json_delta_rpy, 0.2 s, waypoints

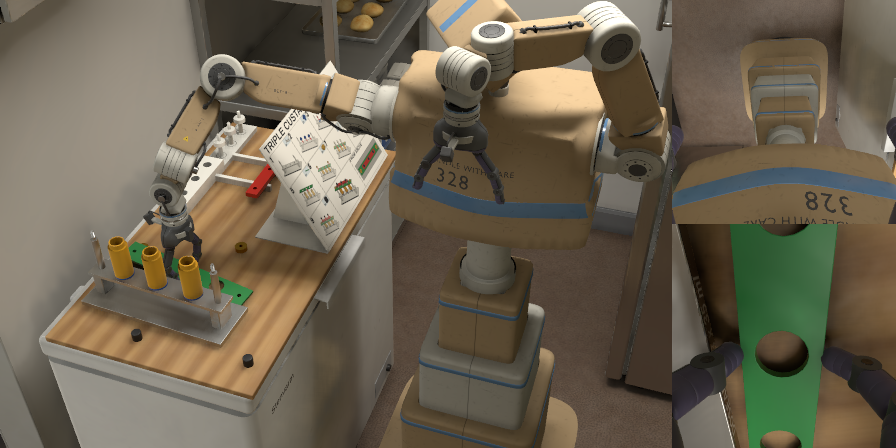R 244 -648 38, 0 0 -100, -98 19 0, 50, tips 0 -34 146, 0 32 146. L 284 -10 434, 0 0 -100, 0 -100 0, 126, tips 0 75 146, 0 -74 147. Base. Camera 1533 293 1390, -72 -31 -63, -36 93 -5

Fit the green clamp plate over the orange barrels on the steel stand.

{"right": {"position": {"x": 0.2, "y": 0.0, "z": 0.0}, "grip": 0.19, "thumb": {"thumb_x": 0.0, "thumb_y": 24.0, "thumb_z": -6.0}, "index": {"index_x": 0.0, "index_y": -32.0, "index_z": -11.0}}, "left": {"position": {"x": 0.3, "y": -0.1, "z": -0.1}, "rotation": {"roll": -0.1, "pitch": 0.0, "yaw": 0.0}}}
